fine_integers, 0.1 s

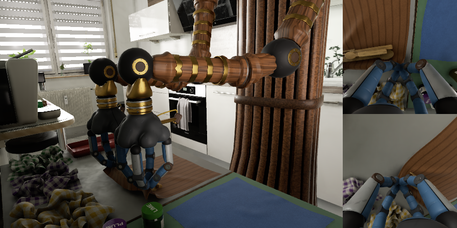R 657 -209 800, 0 0 -100, 17 98 0, 3, tips 0 -13 175, 10 -1 173, 0 10 173, -12 1 174. L 691 -11 812, 0 0 -100, -58 81 0, 6, tips 0 13 175, 11 2 174, -2 -12 174, -9 1 173. Base. Camera 1019 409 1100, -70 -68 -22, -69 72 -5
65682,-20930,79995,2740,31288,-4,294,0,-1288,17467,953,-92,17296,-29,967,17284,-1176,83,17436,69104,-1069,81161,-9579,29904,31,553,0,1276,17456,1104,198,17415,-230,-1237,17417,-877,82,17281,0,0,0

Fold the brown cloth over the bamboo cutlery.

65215,-20905,80442,2738,31309,-5,0,0,-617,17089,-31,20,16697,-10,-1,16694,106,-15,16654,68634,-1053,81867,-9585,29915,48,0,0,654,17094,-118,39,16676,-11,6,16665,118,-35,16667,0,-1,0
